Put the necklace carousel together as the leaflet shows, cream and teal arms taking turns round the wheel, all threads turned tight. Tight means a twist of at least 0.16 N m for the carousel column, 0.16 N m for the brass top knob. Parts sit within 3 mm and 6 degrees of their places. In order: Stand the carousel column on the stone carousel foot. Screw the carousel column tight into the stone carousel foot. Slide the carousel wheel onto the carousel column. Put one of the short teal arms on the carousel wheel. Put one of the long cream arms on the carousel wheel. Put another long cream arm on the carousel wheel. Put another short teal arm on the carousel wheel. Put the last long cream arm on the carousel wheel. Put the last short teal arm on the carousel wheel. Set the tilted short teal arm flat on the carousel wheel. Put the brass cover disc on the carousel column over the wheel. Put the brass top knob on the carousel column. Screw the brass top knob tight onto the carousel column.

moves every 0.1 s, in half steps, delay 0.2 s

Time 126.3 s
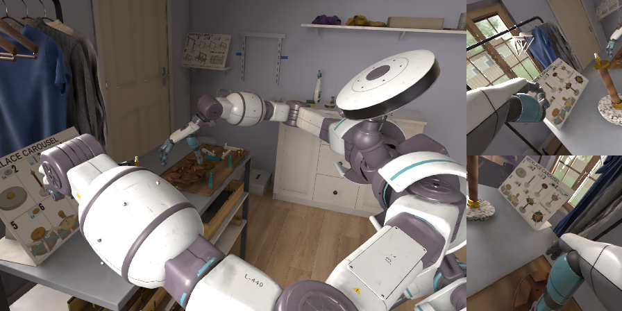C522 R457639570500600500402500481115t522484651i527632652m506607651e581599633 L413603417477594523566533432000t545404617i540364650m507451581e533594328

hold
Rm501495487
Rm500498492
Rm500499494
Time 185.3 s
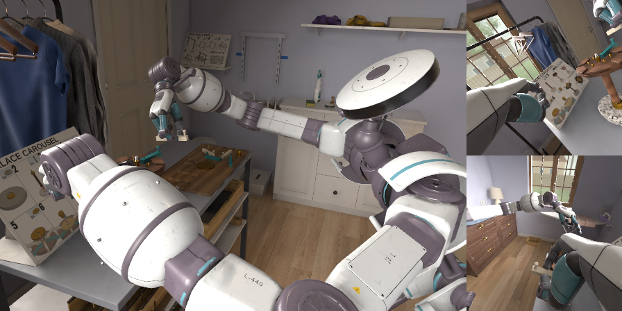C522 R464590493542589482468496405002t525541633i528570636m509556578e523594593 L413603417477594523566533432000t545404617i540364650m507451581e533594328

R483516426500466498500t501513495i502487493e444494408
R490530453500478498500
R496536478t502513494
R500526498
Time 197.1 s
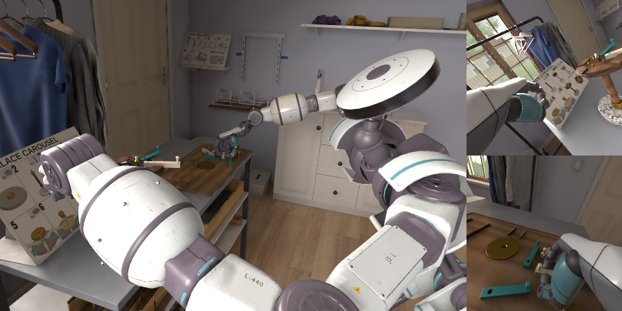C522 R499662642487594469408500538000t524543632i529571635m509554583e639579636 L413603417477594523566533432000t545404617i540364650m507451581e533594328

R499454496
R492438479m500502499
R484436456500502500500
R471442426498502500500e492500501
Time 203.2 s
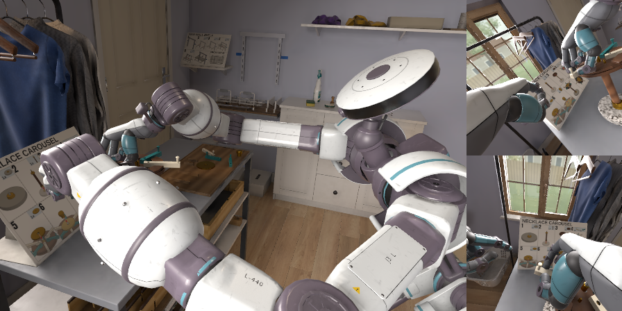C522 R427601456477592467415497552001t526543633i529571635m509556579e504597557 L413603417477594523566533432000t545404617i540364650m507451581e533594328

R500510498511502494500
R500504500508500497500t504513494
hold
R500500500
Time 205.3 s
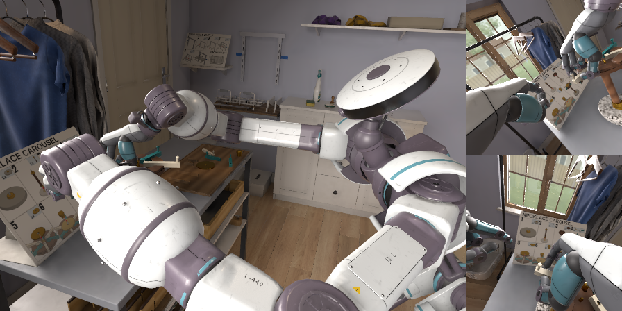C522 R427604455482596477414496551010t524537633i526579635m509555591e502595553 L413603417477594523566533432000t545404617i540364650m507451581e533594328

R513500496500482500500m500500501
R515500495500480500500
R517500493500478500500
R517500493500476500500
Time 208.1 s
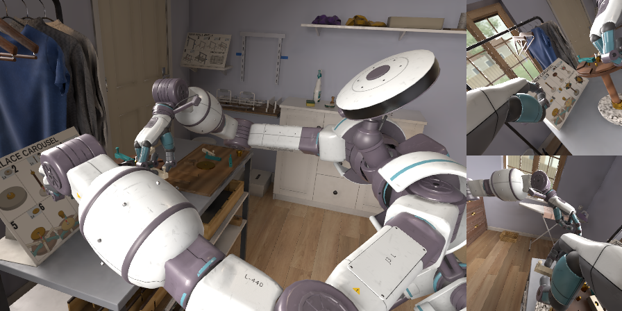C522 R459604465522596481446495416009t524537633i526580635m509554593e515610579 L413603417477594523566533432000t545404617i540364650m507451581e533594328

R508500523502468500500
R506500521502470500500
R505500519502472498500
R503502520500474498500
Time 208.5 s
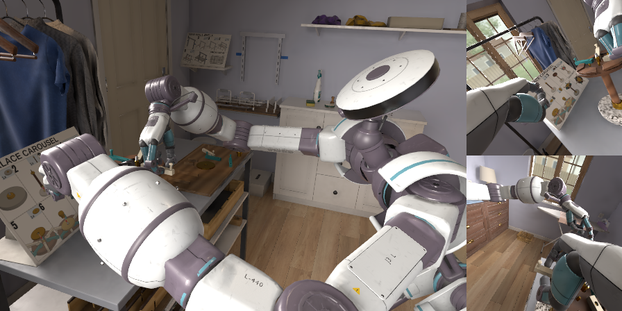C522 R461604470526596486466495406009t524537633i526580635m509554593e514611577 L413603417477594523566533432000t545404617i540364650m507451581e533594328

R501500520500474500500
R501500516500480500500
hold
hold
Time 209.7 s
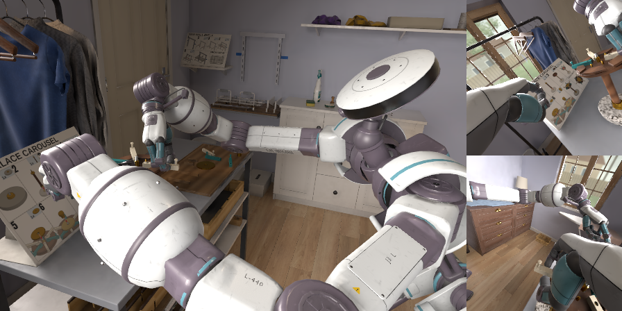C522 R462604476529596494492496400009t524537633i526580635m509554593e512611574 L413603417477594523566533432000t545404617i540364650m507451581e533594328

R503454508500498500500t500496500
R518446523502506498500
R536456545502512498500
R553474572501520496500e547498583
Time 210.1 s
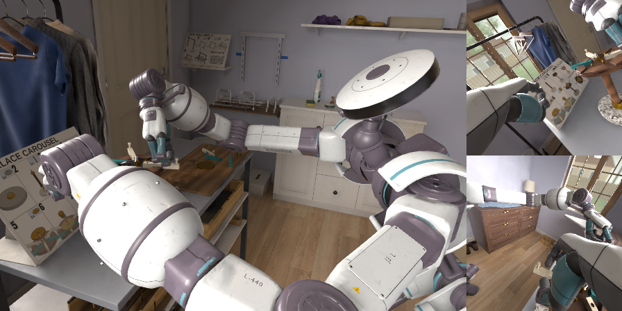C522 R462598478529596495497495400015t524534633i525583635m509554593e511607573 L413603417477594523566533432000t545404617i540364650m507451581e533594328

R566490590499524494500e567510606
R574500599499528492500e583516616
R575502597499528492500e590516610
R573500595499526492500e597510607
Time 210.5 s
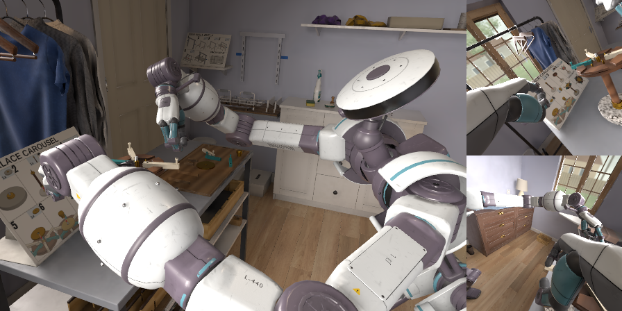C522 R474593492531595491483496402015t524533633i525584635m509554593e523608592 L413603417477594524566533432000t545404617i540364650m507451581e533594328

R573502595499526492500
R571502597499526492500
R568504600499528494500
R564510603497528492500
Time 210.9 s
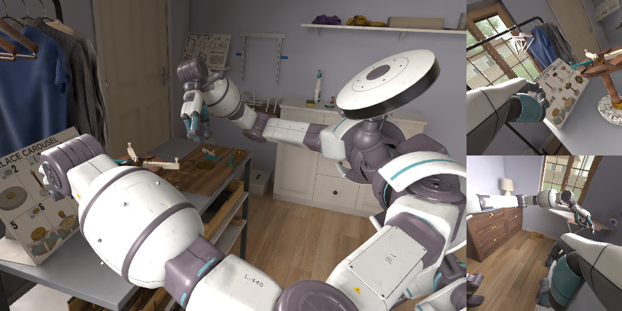C522 R489594511532593484464497407015t524533633i525584635m509554593e544610613 L413603417477594524566533432000t545404617i540364650m507451581e533594328

R559514606497528492500
R553520609497528492500e657470577
R545524610497528494500
R537530611497528494500
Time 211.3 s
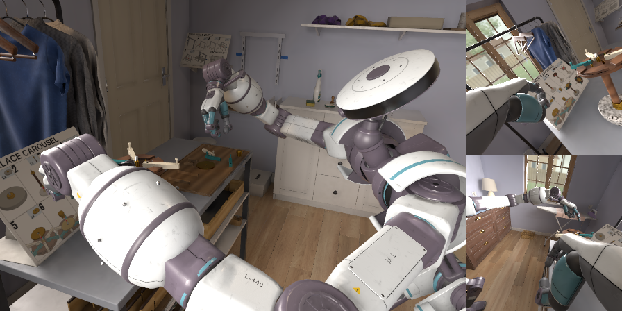C522 R501595532532592476446497416015t524533633i525584635m509554593e574607630 L413603417477594524566533432000t545404617i540364650m507451581e533594328

R529536611497530494500
R521542612497530492500
R515546611497528494500
R507550610497528494500e616426501
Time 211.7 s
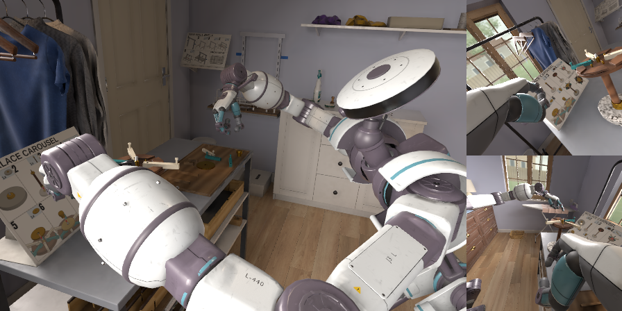C522 R509602554530590467430497429015t524533633i525584635m509554593e607593639 L413603417477594524566533432000t545404617i540364650m507451581e533594328

R500554609497528496500
R496556608497528496500
R494556609497526496500
R494556607497526496500
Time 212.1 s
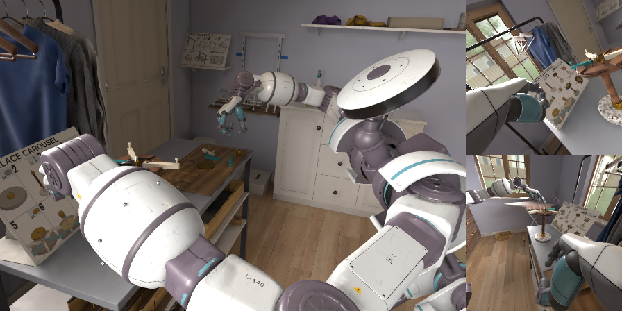C522 R510612576525588459417498444015t524533633i525584635m509554593e627579638 L414603417477594524566533432000t545404617i540364650m507451581e533594328

R496556606495526497500
R496558606495528497500
R496558606498528498500
R495558604498528498500
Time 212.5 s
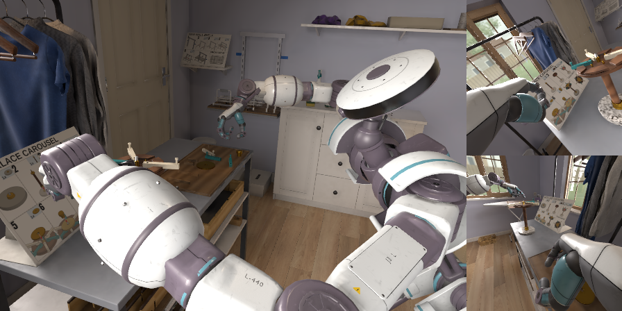C522 R509623597520585452408499460015t524533633i525584635m509554593e634574636 L413603417477594524566533432000t545404617i540364650m507451581e533594328

R495558604496526499500
R493558605496526499500
R493556605498526498500
R496556594498524498500
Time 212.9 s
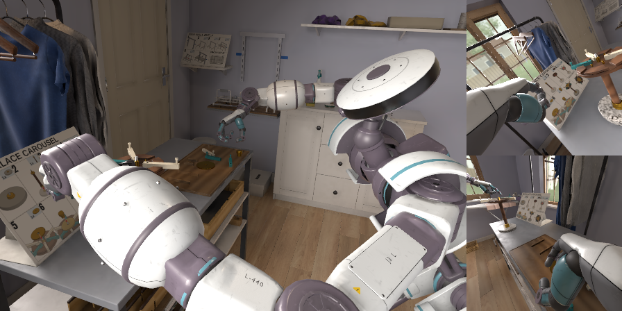C522 R508635619511583446402499479015t524533633i525584635m509554593e636574636 L413603417477594524566533432000t545404617i540364650m507451581e533594328

R497558578498520498500
R496554547498514500500
R497546519500506500500
R498528502
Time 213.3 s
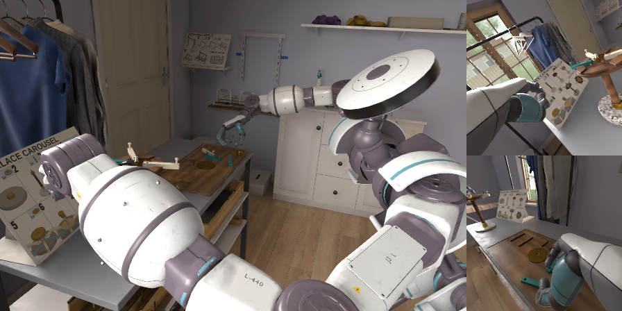C522 R507647637503582442400500494015t524533633i525584635m509554593e634577637 L413603417477594523566533432000t545404617i540364650m507451581e533594328

hold
hold
hold
hold
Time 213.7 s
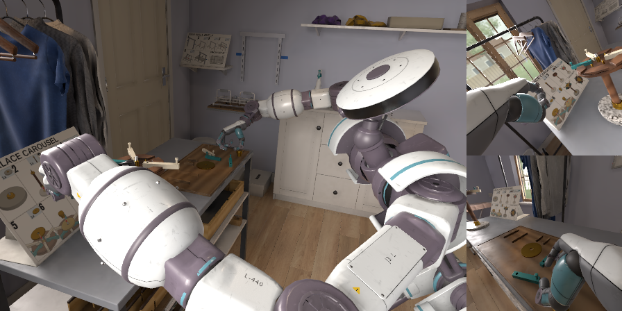C522 R506651638502582442400500496015t524533633i525584635m509554593e633578637 L413603417477594523566533432000t545404617i540364650m507451581e533594328

R501512480
R500522462
R498534454
R498536464500498500500t500501500i500498500
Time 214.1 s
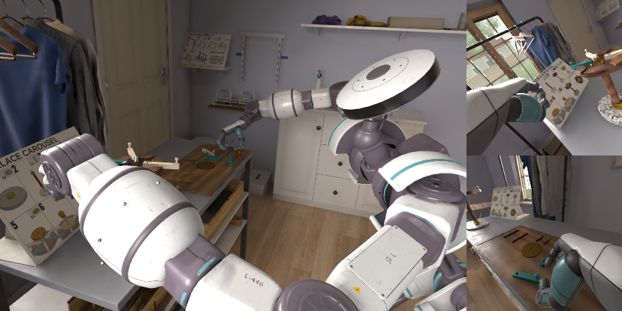C522 R507653635502582442400500496015t524533633i525584635m509554593e633577637 L413603418477594523566533432000t545404617i540364650m507451581e533594328

R500538478i500498499
R500534490t501506499i501494498m500500497
R500522498t500502500i500498500m500499500
R500514500t500502499i500498500m500500499
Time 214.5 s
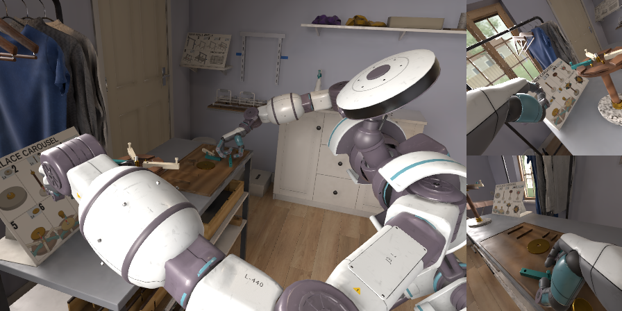C522 R506660629503582442400500495013t524534633i526582635m509554593e633578637 L413603417477594523566533432000t545404617i540364650m507451581e533594328

Rt501506498i501495499m500500497
Rt501511496i502490496m500500496
Rt501512496i502489496m500500496
Ri501493498m500500496
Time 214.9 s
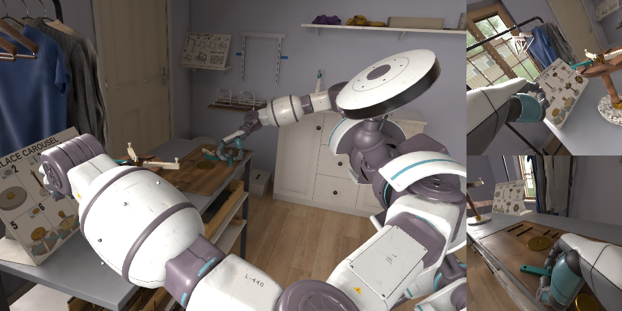C522 R506662629503582442400499495004t525540631i527575633m509554590e632579637 L413603417477594523566533432000t545404617i540364650m507451581e533594328

Rt501508498i501493498m500500496
Rt501509497i501491497m500500496
Rt501510497i501490496m500500496
Rt501511496i502489495m500500496
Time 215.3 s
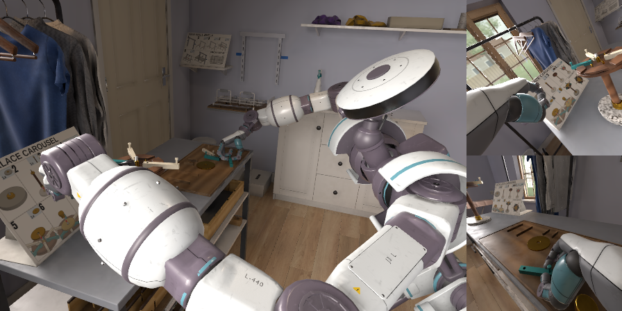C522 R506662629503582442400500495000t524543632i527573634m509554585e632579637 L413603417477594523566533432000t545404617i540364650m507451581e533594328

Rt502512495i503488494
Ri503487494m500501498
Rm500502498
R500488498
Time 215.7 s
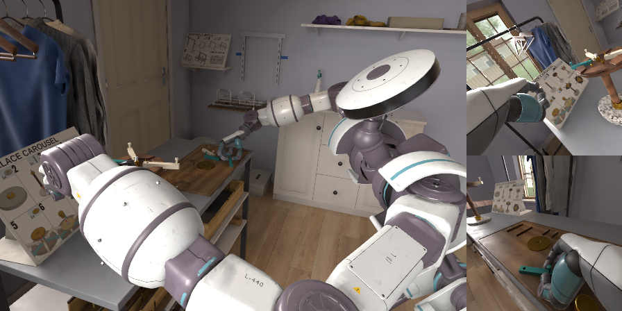C522 R506662629503582442400500495000t525544632i528573635m509554580e632579637 L413603417477594523566533432000t545404617i540364650m507451581e533594328

R500466498
R493442493502502500500
R483426483502504500500
R468422465502506500500
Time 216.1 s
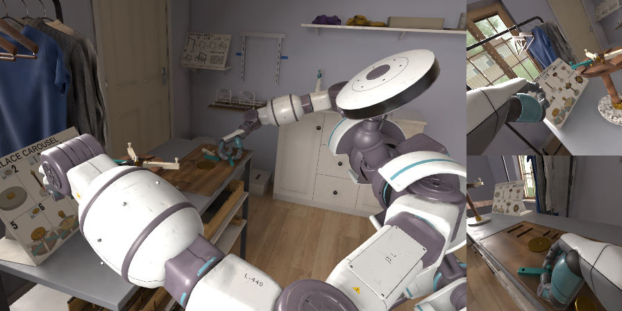C522 R506658629503582443400500495000t525544632i529572635m509556579e634577637 L413603418477594523566533432000t545404617i540364650m507451581e533594328

R451422450500510500500
R439422437500512502500
R436422436502514502500
R436422434502514502500
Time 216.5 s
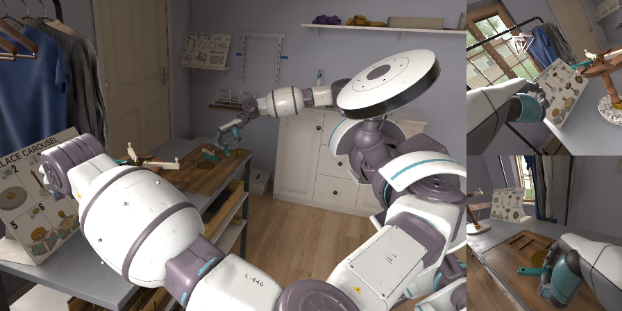C522 R498642621500582443400500501000t525544632i529572635m509556578e633574636 L414603417477594523566533432000t545404617i540364650m507451581e533594328

R436422434502514502500
R436422434502514502500e466516506
R436422436502514502500e457528507
R436422434502514502500
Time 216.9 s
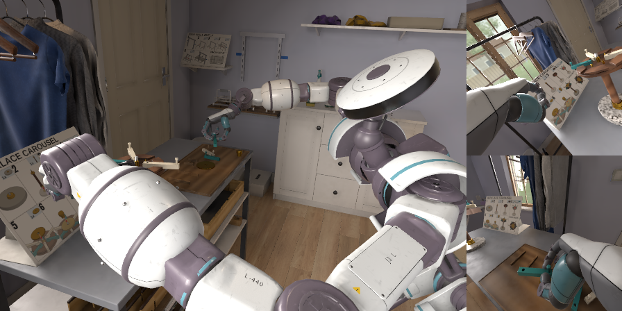C522 R485626608494584446400500510000t525544632i529572635m509556578e627574637 L413603417477594523566533432000t545404617i540364650m507451581e533594328

R436424432502514500500
R440428431502514500500
R444436434502514502500
R448442434502514502500e384624485
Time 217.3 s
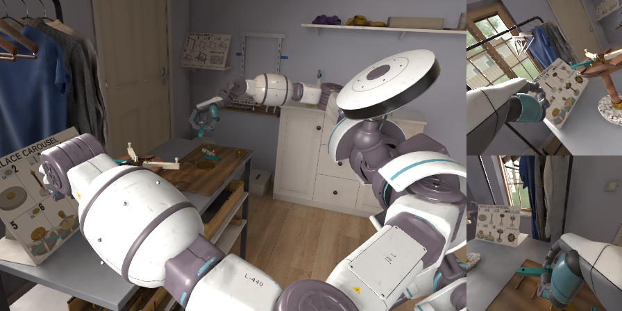C522 R472611594489585448402500519000t525544632i529572635m509556578e612589639 L414603417477594523566533432000t545404617i540364650m507451581e533594328

R450444423502514500500
R454444406502514500500
R458450394504514499500
R463458389504516499500
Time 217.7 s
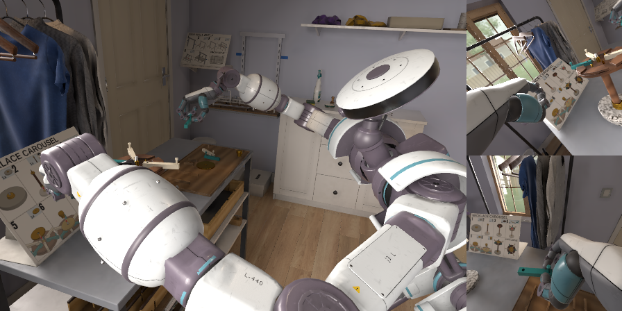C522 R461599581484585450404499529000t525544632i529572635m509556578e587610634 L413603418477594523566533432000t545404617i540364650m507451581e533594328

R470466385504516501500
R476474384504514501500t503512495
R484482381504514499500e400500446
R489488378504514499500e403494443
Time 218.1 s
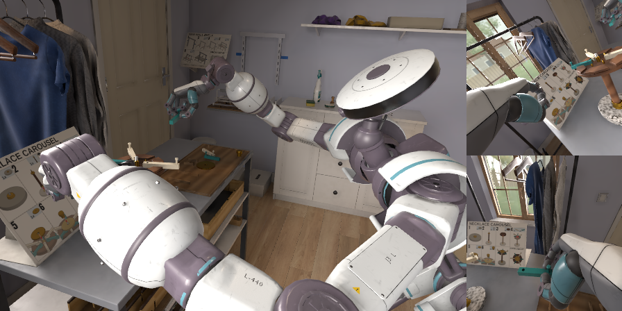C522 R453591559478586454408498540000t525544632i529572635m509556578e563615624 L413603417477594523566533432000t545404617i540364650m507451581e533594328

R493494377504514499500e406494439
R497498377502512500500e409496432
R498500379502514500500e410494426
R500500378502514498500e412484424
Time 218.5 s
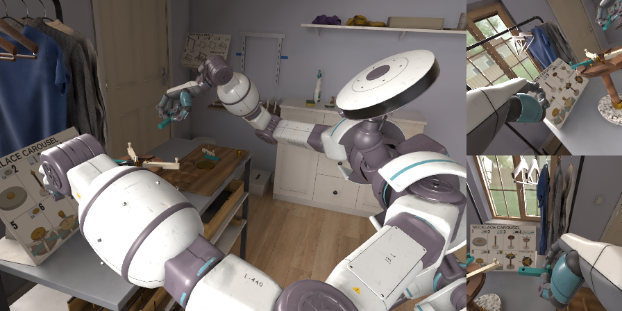C522 R451588534474587459413497549000t525544632i529572635m509556578e544614612 L413603417477594523566533432000t545404617i540364650m507451581e533594328

R499500376504512497500e424452434
R498500379504512497500e438422446
R500506391502512500500e451416453
R500516407502510500500e460432458
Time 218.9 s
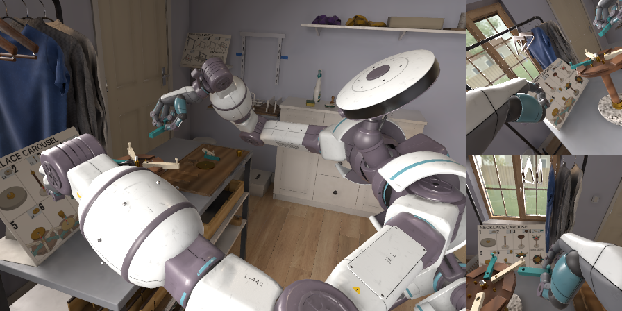C522 R450588510472588463418497557000t525544632i529572635m509556578e528605598 L413603417477594523566533432000t545404617i540364650m507451581e533594328

R498530443500506500500e483458481
R498536478e500488500
R500526500
R501510504
